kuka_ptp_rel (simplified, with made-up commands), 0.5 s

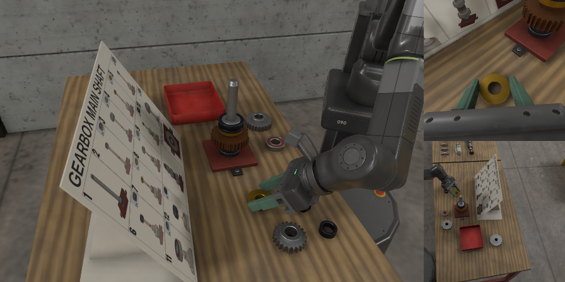R joints 4 59 74 -52 64 -54, 641 -244 18, -11 -70 -70, -99 16 0, 52. Torso joints 380. Base. Camera 1137 -200 537, -75 -23 -61, -31 95 2

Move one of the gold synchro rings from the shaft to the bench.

PTP_REL {A1 0.00, A2 0.25, A3 -0.13, A4 -0.03, A5 0.04, A6 0.01}
GRIP(71.9)
